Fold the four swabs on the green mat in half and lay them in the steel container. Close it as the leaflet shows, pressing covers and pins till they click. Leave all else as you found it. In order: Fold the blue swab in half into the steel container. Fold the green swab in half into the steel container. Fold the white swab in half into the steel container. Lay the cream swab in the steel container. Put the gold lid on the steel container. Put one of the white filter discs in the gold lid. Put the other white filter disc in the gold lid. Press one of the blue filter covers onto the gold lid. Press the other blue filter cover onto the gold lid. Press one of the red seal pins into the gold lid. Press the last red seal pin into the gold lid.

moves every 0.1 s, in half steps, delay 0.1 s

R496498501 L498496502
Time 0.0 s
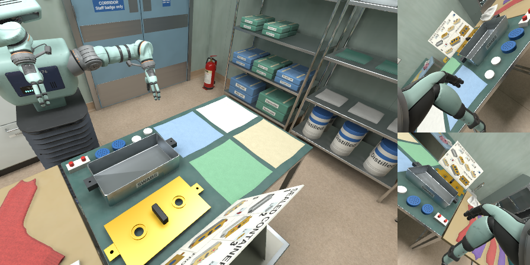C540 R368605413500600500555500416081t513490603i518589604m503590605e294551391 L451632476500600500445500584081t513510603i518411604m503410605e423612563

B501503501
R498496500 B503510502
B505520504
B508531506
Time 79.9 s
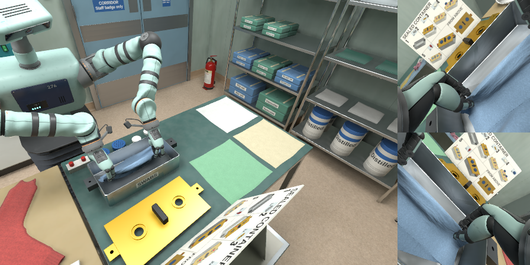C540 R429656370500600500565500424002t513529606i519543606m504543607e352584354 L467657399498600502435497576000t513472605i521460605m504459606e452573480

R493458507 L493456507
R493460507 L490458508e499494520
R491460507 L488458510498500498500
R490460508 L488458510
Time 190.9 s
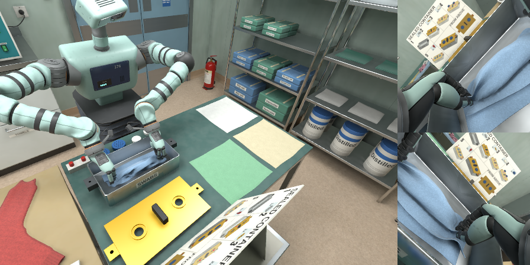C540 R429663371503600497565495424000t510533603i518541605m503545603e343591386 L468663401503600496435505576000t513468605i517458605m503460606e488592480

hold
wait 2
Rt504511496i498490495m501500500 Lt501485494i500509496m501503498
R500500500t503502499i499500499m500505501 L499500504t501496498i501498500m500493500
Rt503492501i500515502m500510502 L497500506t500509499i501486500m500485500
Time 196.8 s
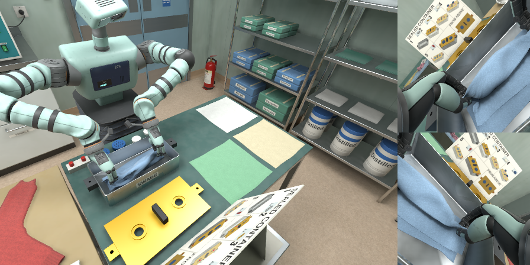C540 R430660370501600499565498424000t513537602i517550604m503549604e344590387 L467659402501600499435501576000t513466603i517455604m503455603e489589480

R497472508t501510496 L497476506500500502500
R495472507m500496498 L497476508i500509497
R494472509i500493498 L495476507
R494472509500500502500 L495476507
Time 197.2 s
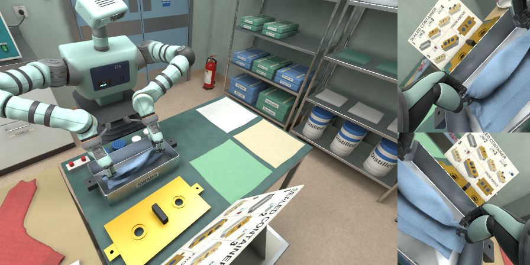C540 R429654371501600500565499424000t513537602i518550604m504549605e342587387 L466655403500600499435501576000t513466603i517455605m503455603e489586481

R494474509 L495478507
R494476509 L497480508m501503499
R495480507 L497482508
R497482506 L497484506
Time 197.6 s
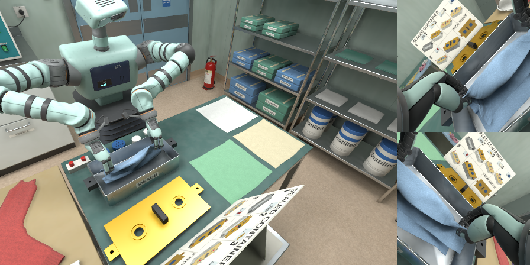C540 R427649372500600500565500424000t513537603i518550604m504549605e340584388 L465650404500600499435501576000t513466603i518455605m504455604e489584482

R497484506 L497488506t501488496m500503499
R497488506 L497490506
R499492504 L499492504i499509496
R499494504
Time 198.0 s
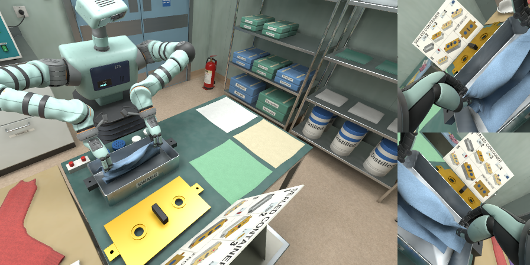C540 R427647373500600500565500424000t513537603i518550604m504549605e339583389 L464648405500600499435501576000t513466603i518455605m504455604e489582483

Lt501488495i499510496m500504499
hold
hold
R499490504 L499492504
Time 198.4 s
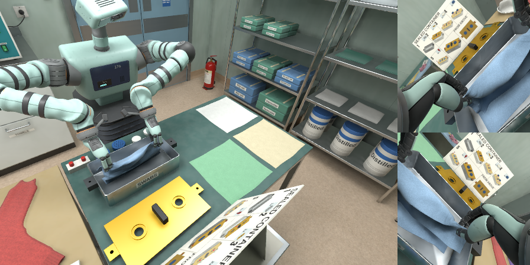C540 R427647373500600500565500424000t513537603i518550604m504549605e338583389 L464648405500600499435501576000t513466603i518455605m503455604e489582483

R497484508 L497488506t501487495
R492476511 L495482507
R490470512 L495478507
R489464514 L492474509i499511496
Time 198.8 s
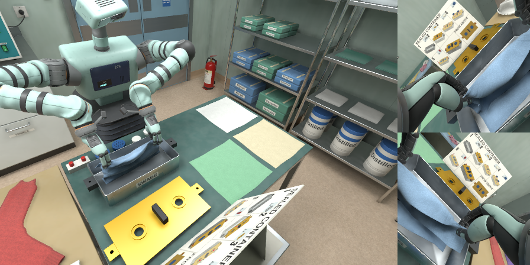C540 R425643374500600500565500424000t513537603i518550604m504549605e337582390 L463646405500600499435501576000t513466603i518455605m503455604e489581483

R489458516 L492472511m500504498
R487456516 L492470511
R487456518 L492468511
R485456518 L492468511
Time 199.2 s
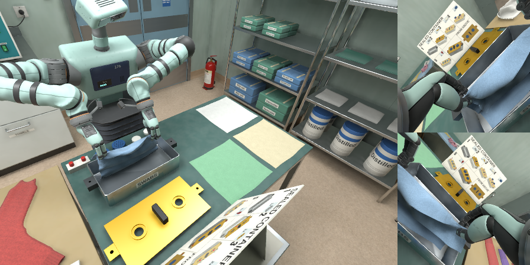C540 R423635377500600500565499424000t513537603i518550604m504549605e334578391 L462640407500600499435501576000t513466604i518455605m503456604e488577485

R487456516 L492470511
R489462514 L492474509
R492468513 L495478507
R494474511 L497482508
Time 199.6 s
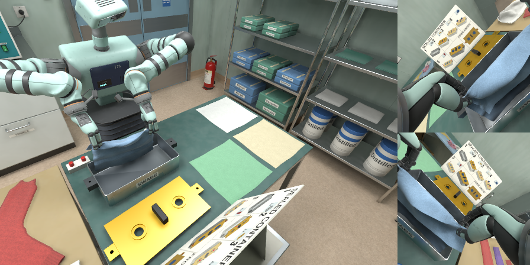C540 R420626380500600500565500424000t513537603i518550604m504549605e330576394 L460634408500600499435501576000t513466604i518455605m503456604e487573486

R495482507 L497486506
R497490506
R499494504 L499496504
hold
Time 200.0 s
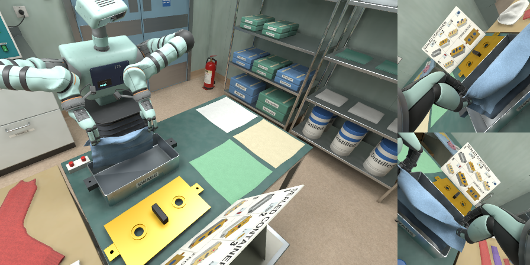C540 R419624381500600500565500424000t513537603i518550604m504549605e329574394 L459633409500600499435501576000t513466604i518455605m503456604e487571487

hold
hold
hold
hold
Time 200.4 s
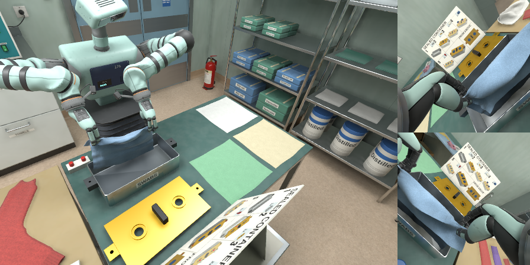C540 R419624381500600500565500424000t513537603i518550605m504549605e329574395 L459633409500600499435501576000t513466604i518455605m503456604e487571487

hold
hold
hold
hold
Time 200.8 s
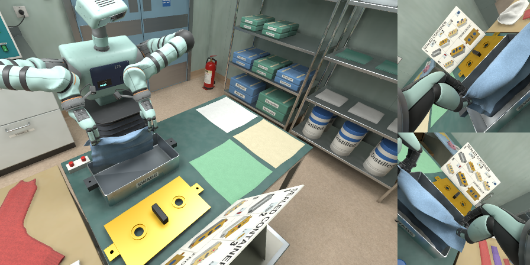C540 R419624381500600500565500424000t513537603i518550605m504549605e329574395 L459633409500600499435501576000t513466604i518455605m503456604e487571487

hold
hold
L499494506
R501498504 L496492511
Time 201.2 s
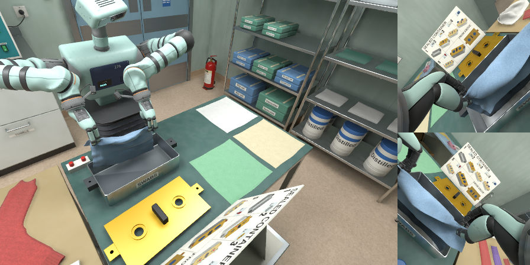C540 R419624381500600500565500424000t513537603i518550604m504549605e329574394 L459633409500600499435501576000t513466604i518455605m503456604e487571487

R503500505 L491488515
R503500505 L489486518
R504502503 L491488519
R506506501 L493492517
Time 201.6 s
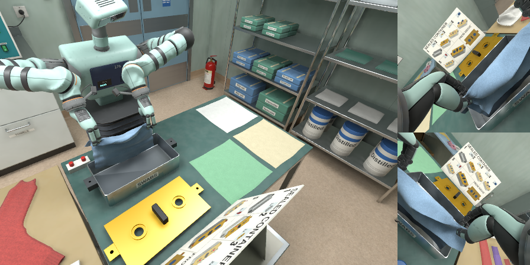C540 R420624381500600500565500424000t513537603i518550604m504549605e329575394 L458631412500600499435501576000t513466604i518455605m503456604e487569488

R511512494 L499502504
R514518488 L509514493
R515520486 L515520486
R515520486 L515522486
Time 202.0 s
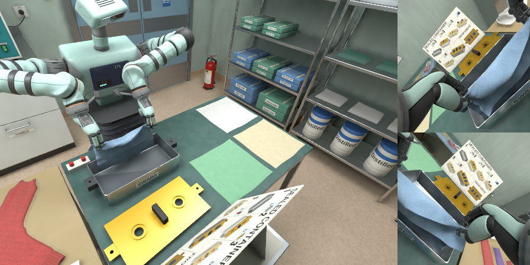C540 R422628379500600500565500424000t513537603i518550604m504549605e332576393 L458633411500600499435501576000t513466604i518455605m503456604e487570488

R515520486 L512520488
R515520486e517506493 L512518492
R515520486e523504494 L507514495
R517520487 L504510499
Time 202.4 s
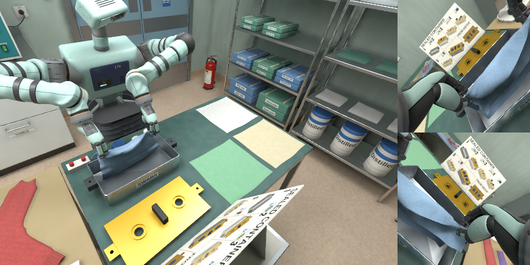C540 R425634375500600500565500424000t513537603i518550604m504549605e335577391 L461638408500600500435500576000t513466604i518455605m503456604e488574486

R515520484 L504508499
R515520484 L502508498
R515520484 L502508498
R515520486 L502508500
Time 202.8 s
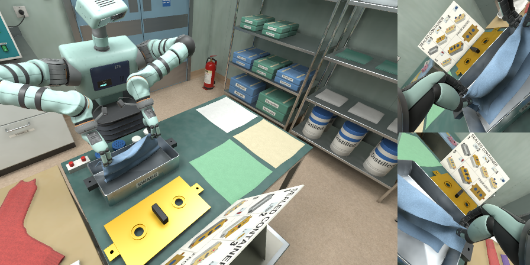C540 R429639371500600500565500424000t513537603i518550604m504549605e339579390 L462640407500600500435501576000t513466604i518455605m503456604e488576485

R515520486 L502508500
R512520488 L502508500
R505520497 L501510504
R497522508 L497512508
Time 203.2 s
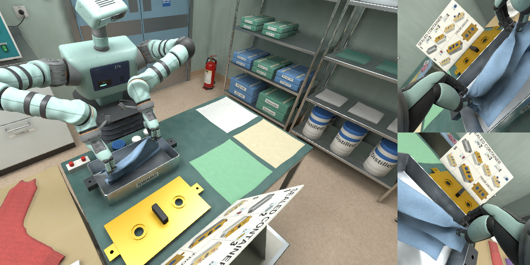C540 R432644368500600500565500424000t513537603i518550604m504549605e343582389 L462643407500600500435501576000t513466604i518455605m503456604e488578484

R494518513 L494510511
R492514513 L494508511
R492512511 L497504508
R495508507 L497502506
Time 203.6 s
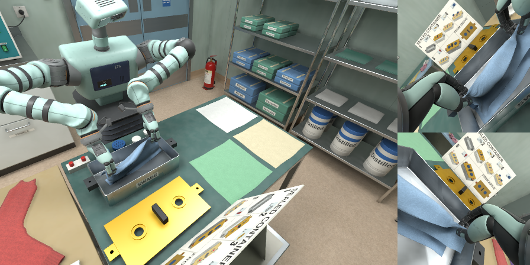C540 R430649369500600500565500424000t513537603i518550604m504549605e343584388 L461646408500600499435501576000t513466604i518455605m503456604e489579484

hold
R499498504
L499498504
hold
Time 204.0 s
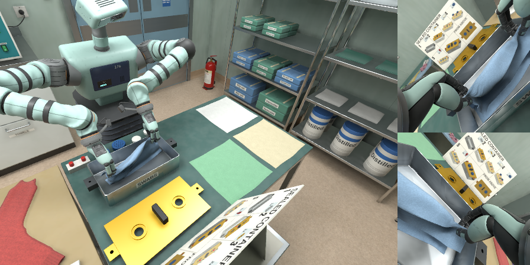C540 R430650370500600500565500424000t513537603i518550604m504549605e342585388 L461646408500600499435501576000t513466604i518455605m503456604e489579484

hold
hold
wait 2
R500494502
hold
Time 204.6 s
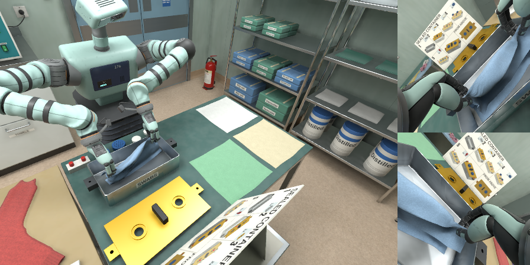C540 R430650370500600500565500424000t513537603i518550604m504549605e342585388 L461646408500600499435501576000t513466604i518455605m503456604e489579484

hold
hold
R504500501498500498500 L504500499
R506502499496500497500 L507506495
R507504495494500497500 L509510493498500498500
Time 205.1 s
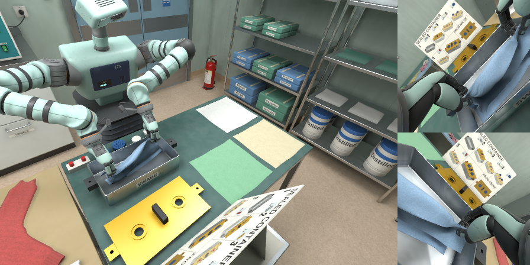C540 R430650370501600499565499424000t513537603i518550604m504549605e342585388 L461647408500600499435501576000t513466604i518455605m503456604e489580484

R509508493495500495500 L514512490
R512510492493500495500 L514514488
R512508492493500495500 L514516490498500500500
R509510493495500495500 L514516492
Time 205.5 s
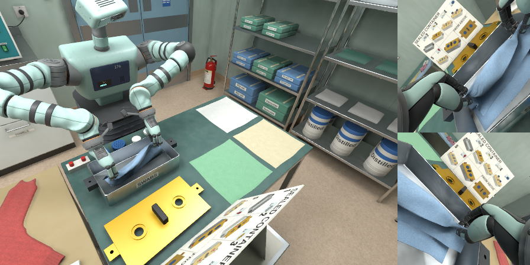C540 R432652367504600495565494424000t513537603i518550605m504549605e344587387 L464650405501600499435502576000t513466604i518455605m503456604e489583483

R507512495495500495500 L512516492498500498500
R507512495495500495500i499492497 L510518490
R505514495495500495500 L510518492498500500500
R505514495495500495500 L510518492
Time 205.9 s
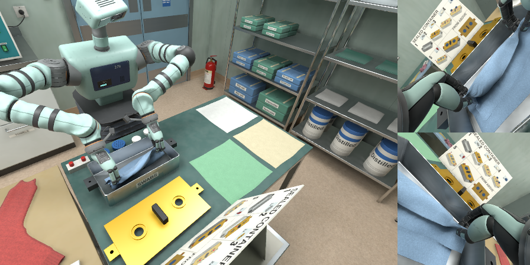C540 R434656365508599491565488425000t513537603i518550605m504549605e345590387 L466655403502600498435503576000t513466604i518455605m503456604e489587481

R507514497495500495500 L510520492498500500500
R507516497495500495500 L510520492
R505514497494500497500 L509518493498500498500
R504510499494500497500 L507514495
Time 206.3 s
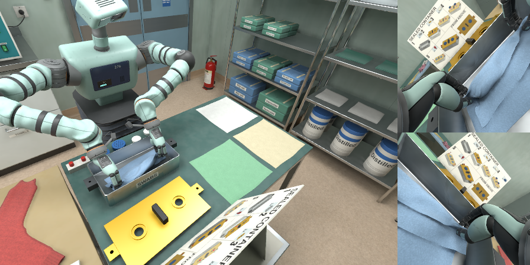C540 R436660364511599488564483425000t513537603i517550604m503549605e346593386 L469660400502600497435504576000t513466604i518455605m503456604e489591480

R504506499 L505508497498500500500
R502502500 L504502499
L502498502
hold
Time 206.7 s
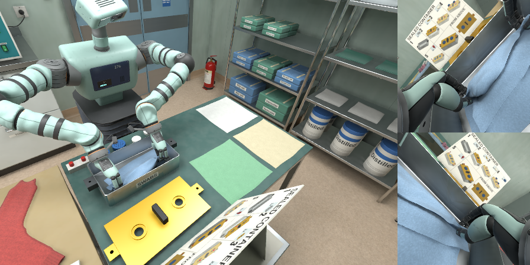C540 R437662363513598486564481426000t513537602i517550604m503549605e346595386 L470662398503600497435505576000t513466604i518455605m503456604e489593479

hold
hold
R499498506
R497498508504500503500 L501496504
R496496511507500505500 L501498506e498496500
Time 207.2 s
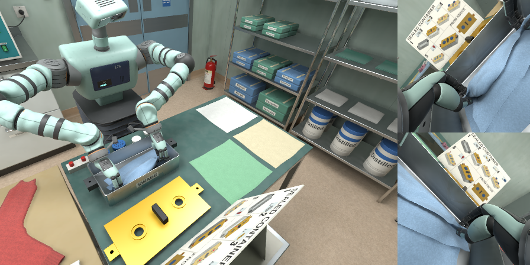C540 R437662363513598486564481426000t513537602i517550604m503549605e346595386 L470662398503600497435505576000t513466604i518455605m503456604e489593479

R495494515507500507500 L503498507502500502500
R495496515507500507500 L503496507
R495498515509500508500 L501496506
R495496515509500508500 L501498506
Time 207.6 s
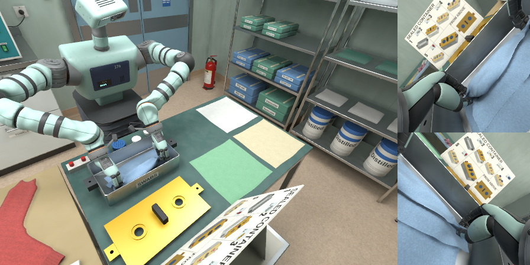C540 R435662365508599491565488425000t513537603i517550604m503549605e347593386 L470662399502600497435503576000t513466604i518455605m503456604e489592480

R496496513507500507500 L503498507502500500500
R496498511505500507500
R498496510505500505500 L501496506
R499496506
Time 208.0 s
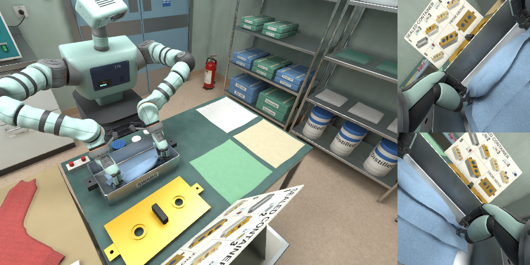C540 R434662368503600497565496424000t513537603i517550604m503549605e348592386 L471663400502600498435503576000t513466604i518455605m503456604e489592480

hold
hold
R497488504 L497488504500500502500
R495476505 L495476505
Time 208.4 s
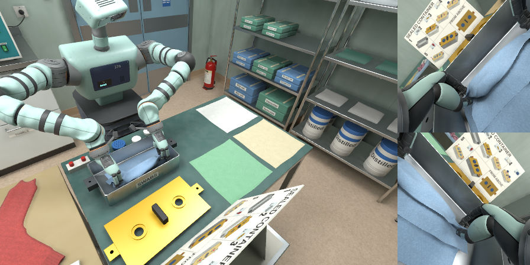C540 R434662369502600498565498424000t513537603i517550604m503549605e348592386 L471662400502600498435503576000t513466604i518455605m503456604e489592480

R495464507 L493464507
R492454509 L491456507
R490444508502500502500 L490444508502500500500
R488436508 L488436510
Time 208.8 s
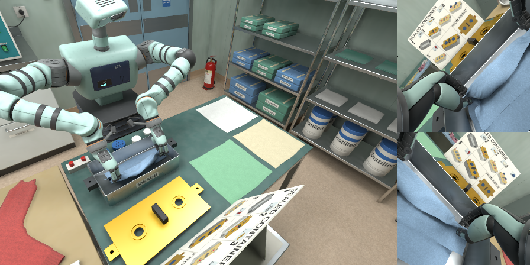C540 R433656369502600498565497424000t513537603i517550604m503549604e345588387 L469656401501600498435502576000t513466604i518455605m503456604e489588482

R488432512 L488432510
R490430512502500500500 L490430510
R490430512 L490432512
R490432512 L488432512
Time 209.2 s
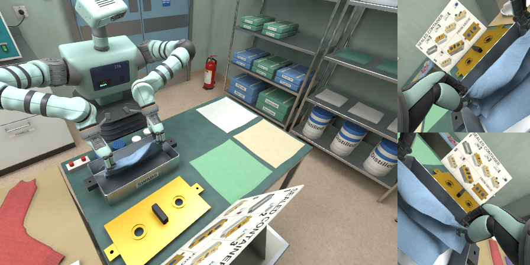C540 R430641371501600499565499424000t513537603i517550604m503549604e341581389 L467642402501600499435501576000t513466604i518455605m503456604e489579484

R490432512 L490432512
R490432512 L489432514
R492432513 L491432515
R493434515e498474512 L493434515
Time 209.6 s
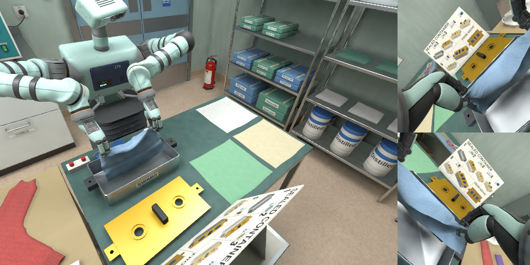C540 R428627373501600500565499424000t513537603i517550604m503549604e337576392 L464627405501600499435501576000t513466604i518455605m503456604e487571487

R497442520e498474512 L497442520
R502448525 L502448525
R509458532 L509458532
R514468539 L514468539
